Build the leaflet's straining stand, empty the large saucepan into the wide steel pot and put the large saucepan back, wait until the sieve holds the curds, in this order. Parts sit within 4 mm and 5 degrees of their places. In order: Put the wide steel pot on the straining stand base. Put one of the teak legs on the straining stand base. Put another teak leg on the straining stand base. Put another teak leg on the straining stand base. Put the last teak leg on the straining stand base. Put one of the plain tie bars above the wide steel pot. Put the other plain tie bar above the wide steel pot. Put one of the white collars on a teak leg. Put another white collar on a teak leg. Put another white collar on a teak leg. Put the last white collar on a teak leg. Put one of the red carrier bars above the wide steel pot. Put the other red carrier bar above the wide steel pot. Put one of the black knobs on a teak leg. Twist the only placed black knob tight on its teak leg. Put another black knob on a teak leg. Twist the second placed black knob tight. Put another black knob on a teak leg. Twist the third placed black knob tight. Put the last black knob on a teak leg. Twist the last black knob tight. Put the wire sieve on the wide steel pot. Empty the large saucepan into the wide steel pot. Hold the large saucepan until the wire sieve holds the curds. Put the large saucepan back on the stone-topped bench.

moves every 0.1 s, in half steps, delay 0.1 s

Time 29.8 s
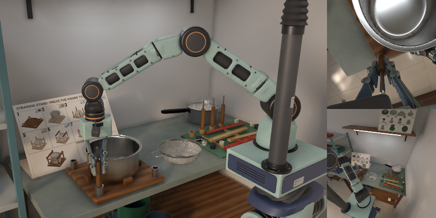C518 R442640525501600500590500543018e521531529

hold
hold
R500504500500500500516
hold
hold
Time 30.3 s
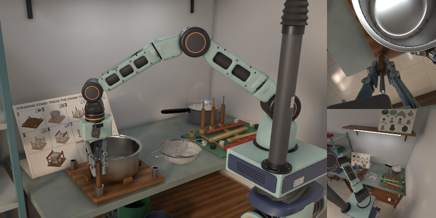C518 R442640525501600500590500543020e520532529

hold
hold
hold
hold
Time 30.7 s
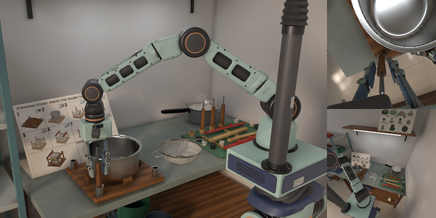C518 R442641525501600500590499543034e520532529

hold
hold
hold
R500482500
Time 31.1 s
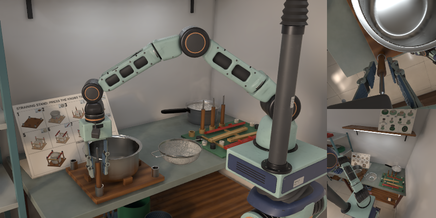C518 R442641525501600500590500543034e520532529

R500462500
R500436500
R500414500
R500398500
